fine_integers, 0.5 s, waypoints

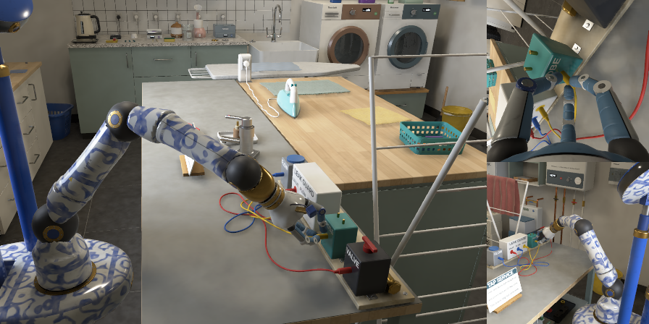R 696 -183 69, 71 6 -70, -70 -5 -72, 11, tips 0 -18 147, 7 7 145, -10 8 146. Base. Camera 391 -1006 634, 14 90 -41, 99 -15 2
69573,-18316,6905,-18037,16788,-7023,1131,0,-1778,14688,736,728,14516,-994,813,14579,0,0,0

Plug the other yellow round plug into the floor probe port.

70402,-18088,6533,-17969,16738,-7040,0,0,-1775,14689,1571,1105,14715,-1565,889,14717,0,-1,0
